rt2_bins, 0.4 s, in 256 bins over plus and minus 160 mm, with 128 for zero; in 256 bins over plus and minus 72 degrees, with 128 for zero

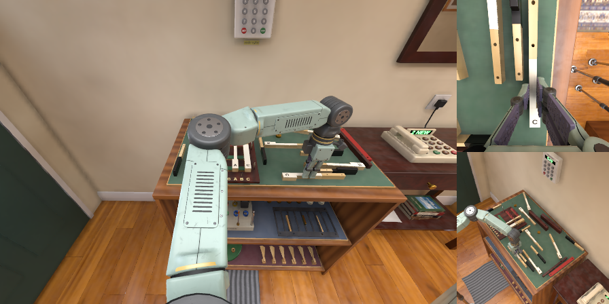R 535 -489 44, 0 0 -100, -91 41 0, 13. Base. Camera 234 -34 519, 71 -31 -64, -40 -92 0

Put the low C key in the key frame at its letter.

0 128 128 136 128 128 128 255 128 128 128
